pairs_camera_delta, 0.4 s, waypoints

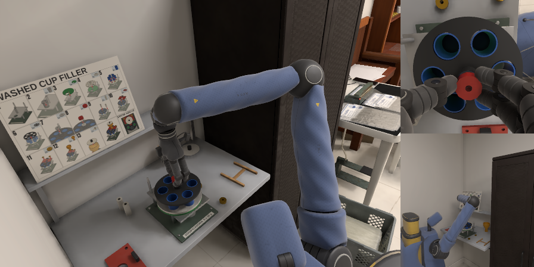R -89 159 981, 10 84 54, 58 39 -71, 21, tips 0 -23 176, 15 19 177, -15 22 178. Base. Camera 838, -10 -84 -54

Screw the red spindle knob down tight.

position x=+1 y=+0 z=-2 rotation rx=+3.9 ry=+33.8 rz=+21.7 grip=-15 thumb thumb_x=+0 thumb_y=+15 thumb_z=-6 index index_x=+0 index_y=-11 index_z=-5 middle middle_x=+0 middle_y=-13 middle_z=-5 | base forward=+0 left=+0 turn_left=+0.0
